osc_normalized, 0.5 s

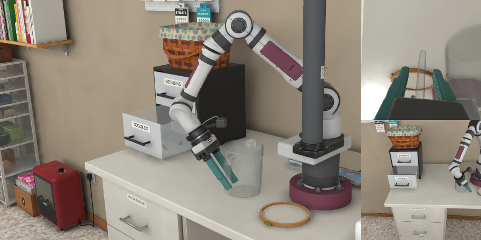R 151 207 70, -53 -22 -82, 36 -93 3, 36. Camera -765 1143 636, 74 -62 -28, -65 -75 -5

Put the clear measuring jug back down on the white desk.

[0.102, 0.050, 0.169, 0.000, -0.001, 0.008, 0.11]
